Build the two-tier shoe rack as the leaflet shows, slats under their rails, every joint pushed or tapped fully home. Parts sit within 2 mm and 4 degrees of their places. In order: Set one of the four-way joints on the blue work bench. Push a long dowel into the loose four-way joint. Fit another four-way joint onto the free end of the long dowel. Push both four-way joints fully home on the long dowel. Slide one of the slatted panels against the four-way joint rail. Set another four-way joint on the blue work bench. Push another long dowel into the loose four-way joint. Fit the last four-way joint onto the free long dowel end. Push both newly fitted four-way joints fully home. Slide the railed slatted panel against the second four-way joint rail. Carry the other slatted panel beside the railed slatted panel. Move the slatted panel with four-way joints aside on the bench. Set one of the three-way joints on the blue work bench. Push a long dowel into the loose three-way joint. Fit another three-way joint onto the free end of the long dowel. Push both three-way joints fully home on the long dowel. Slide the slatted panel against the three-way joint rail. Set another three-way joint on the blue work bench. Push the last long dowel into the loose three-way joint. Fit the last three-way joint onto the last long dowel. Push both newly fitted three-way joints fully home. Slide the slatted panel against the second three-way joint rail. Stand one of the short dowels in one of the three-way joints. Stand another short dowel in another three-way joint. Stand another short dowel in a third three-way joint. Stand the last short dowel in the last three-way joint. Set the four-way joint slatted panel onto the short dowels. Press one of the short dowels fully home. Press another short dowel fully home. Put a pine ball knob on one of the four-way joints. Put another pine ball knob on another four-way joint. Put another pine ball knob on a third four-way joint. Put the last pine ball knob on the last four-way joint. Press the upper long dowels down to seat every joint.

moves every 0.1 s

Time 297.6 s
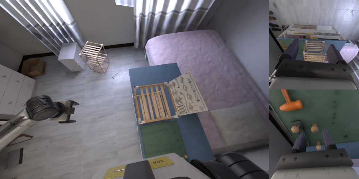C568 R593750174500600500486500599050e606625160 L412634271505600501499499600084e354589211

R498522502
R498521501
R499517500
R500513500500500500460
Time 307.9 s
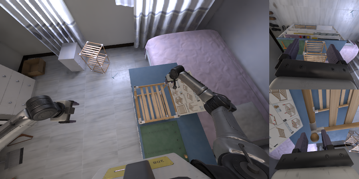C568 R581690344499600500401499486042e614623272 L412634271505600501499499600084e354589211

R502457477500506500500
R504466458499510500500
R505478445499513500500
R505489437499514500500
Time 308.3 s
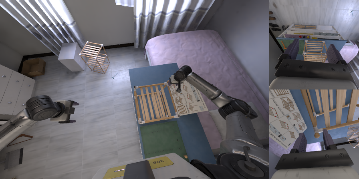C568 R582675328500600500400500500050e628616262 L412634271505600501499499600084e354589211

R506494435500514500500
R506497435500514500500
R506499434499514500500
R505501435499513501500
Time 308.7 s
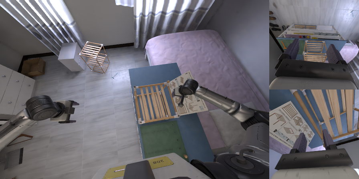C568 R583673301500600500402500520050e641606247 L412634271505600501499499600084e354589211

R505501434499513500500
R506501434499514500500
R506501435499514500500
R506503435499514500500
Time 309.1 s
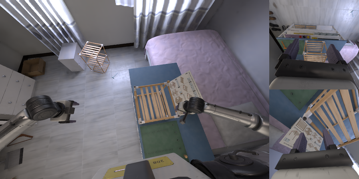C568 R585673273500600500408500539050e649592237 L412634271505600501499499600084e354589211

R505505436500514500500
R505510437500514500500
R505516439500513501500
R505524441499513501500
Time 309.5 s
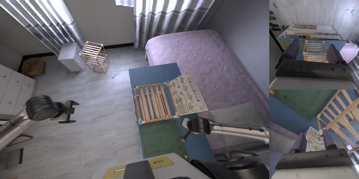C568 R587677246500600500418500557050e652584232 L412634271505600501499499600084e354589211

R505530443499514500500
R504535446500514499500
R504538448500514500500
R504539450500513500500
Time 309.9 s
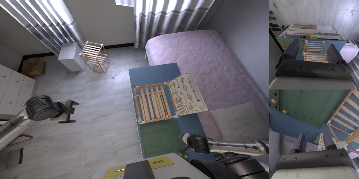C568 R588692222500600500431500573050e651593222 L412634271505600501499499600084e354589211

R505539450500513500500
R504540450500514500500e490525460
R505539450500514499500
R505539450500513499500
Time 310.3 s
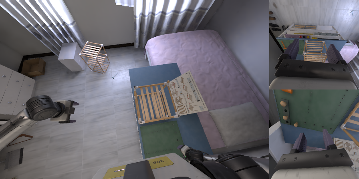C568 R589709201500600500448500585050e646604206 L412634271505600501499499600084e354589211

R504540450500513500500
R504539450500514500500
R504539450500514500500
R504539451500513500500
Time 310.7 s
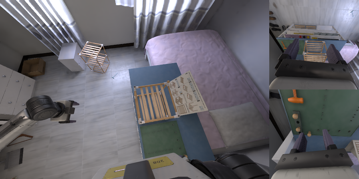C568 R591727179500600500466500594050e637613188 L412634271505600501499499600084e354589211

R504539453500513500500
R504536458500512500500
R504532466499510499500
R502529479499506499500
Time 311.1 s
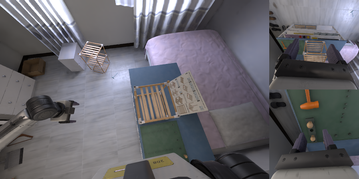C568 R592742161500600500483500599050e622621173 L412634271504600501499499600084e354589211

R501525491500503500500
R501515497
hold
hold
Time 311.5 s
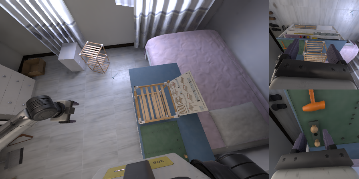C568 R592749158500600500486500599050e616626170 L412634271504600501499499600084e354589211

R500500501
hold
hold
hold
R500509500500501500494
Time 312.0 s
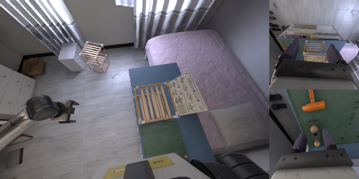C568 R592750158500600500485500599050e616626170 L412634271505600501499499600084e354589211

R500518500
R499523500
R500521500
R500518500
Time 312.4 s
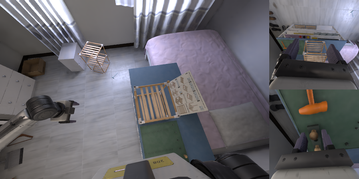C568 R592759158500600500486500599044e608632170 L412634271504600501499499600084e354589211

R500513500500500499460
R500508499500500499460
R500503500500500500464
R500501499
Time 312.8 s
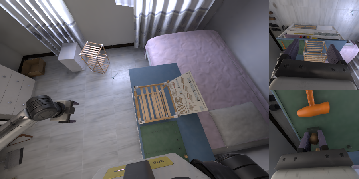C568 R592762158500600500486500599024e603635169 L412634271504600501499499600084e354589211

hold
hold
R500485501
R497469501500499500500
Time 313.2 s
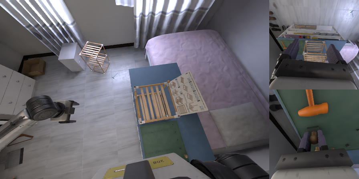C568 R592757158500600500486500599024e606633169 L412634271504600501499499600084e354589211

R484461502500496500500
R465462504500494500500
R447471506500491500500
R439480507500489500500
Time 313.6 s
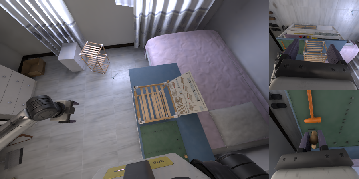C568 R576743160501600500476500597024e616626171 L412634271505600501499499600084e354589211

R434486509500489501500
R434487509500489501500
R436487509500489500500e476520500
R436487509500489500500
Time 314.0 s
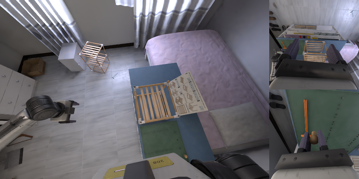C568 R548737165500600500460500592024e608633170 L412634271504600501499499600084e354589211

R436486512500489500500
R438485515500488500500
R441484523500488500500
R446482531500489500500
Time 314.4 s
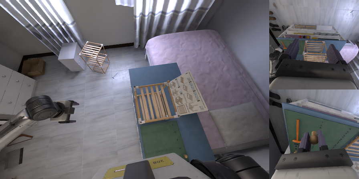C568 R522731174501600500445500583024e594641171 L412634271504600501499499600084e354589211

R453480540500489500500
R459479546500489501500
R465480551500489501500
R469479554500489500500
